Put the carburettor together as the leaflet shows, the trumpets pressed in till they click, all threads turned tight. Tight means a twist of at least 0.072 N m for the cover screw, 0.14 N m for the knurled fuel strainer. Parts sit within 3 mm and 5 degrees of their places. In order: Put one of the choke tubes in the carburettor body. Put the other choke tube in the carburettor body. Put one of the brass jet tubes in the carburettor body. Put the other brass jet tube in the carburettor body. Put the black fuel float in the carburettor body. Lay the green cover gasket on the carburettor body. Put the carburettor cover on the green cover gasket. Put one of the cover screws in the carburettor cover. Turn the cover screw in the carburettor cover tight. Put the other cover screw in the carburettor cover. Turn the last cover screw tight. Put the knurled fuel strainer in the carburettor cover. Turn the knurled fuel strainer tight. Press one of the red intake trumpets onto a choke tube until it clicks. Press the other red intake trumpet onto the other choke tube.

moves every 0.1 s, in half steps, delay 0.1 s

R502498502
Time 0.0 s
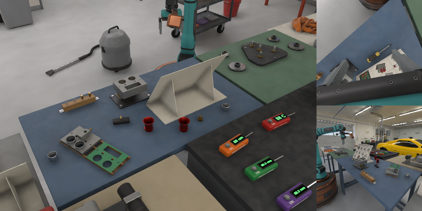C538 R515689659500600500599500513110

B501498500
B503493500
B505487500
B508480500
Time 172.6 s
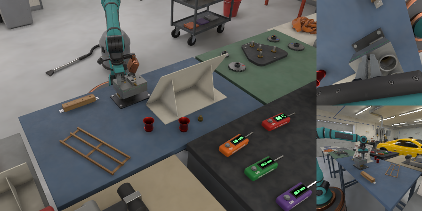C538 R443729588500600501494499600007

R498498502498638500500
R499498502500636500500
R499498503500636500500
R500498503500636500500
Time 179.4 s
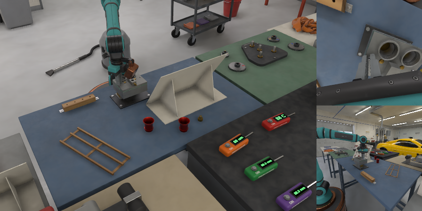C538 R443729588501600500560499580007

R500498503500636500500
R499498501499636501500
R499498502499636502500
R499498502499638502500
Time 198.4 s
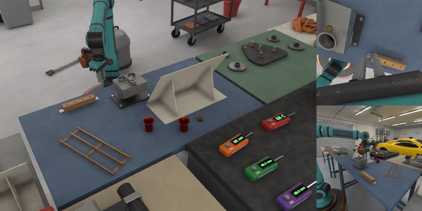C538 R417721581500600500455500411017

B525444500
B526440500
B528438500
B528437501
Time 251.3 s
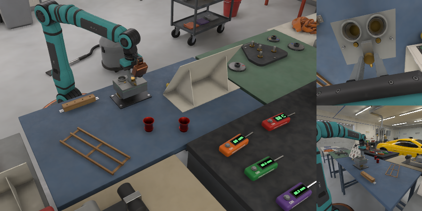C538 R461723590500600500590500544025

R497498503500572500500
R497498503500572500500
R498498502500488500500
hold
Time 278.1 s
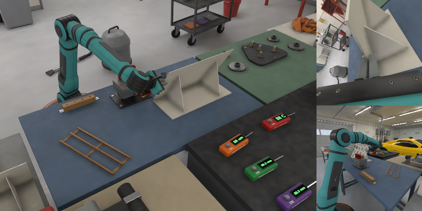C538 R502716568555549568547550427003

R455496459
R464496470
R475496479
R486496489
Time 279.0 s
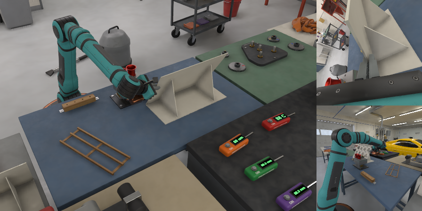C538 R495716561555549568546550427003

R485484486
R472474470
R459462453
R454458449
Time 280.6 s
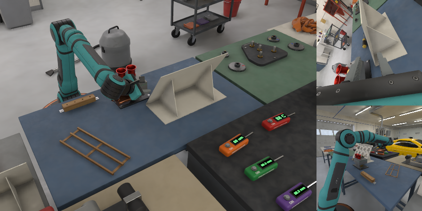C538 R481703544555548568547550427040

hold
hold
hold
hold
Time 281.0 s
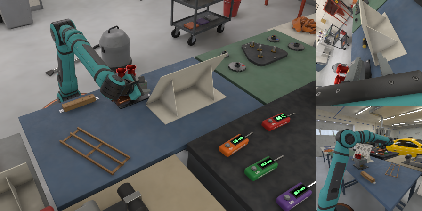C538 R481703544555548568547550427040

hold
hold
hold
hold
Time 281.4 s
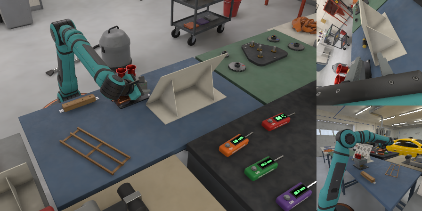C538 R481703544555548568547550427040

done
